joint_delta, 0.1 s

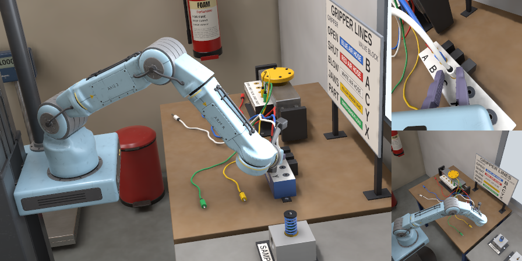R joints 32 58 1 86 -86 -78 -117, 652 -163 73, 47 74 -48, 84 -54 -1, 24. Torso joints 510. Camera 370 -1591 870, 4 90 -43, 99 -9 -11

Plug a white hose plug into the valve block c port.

R502500499500498498502500
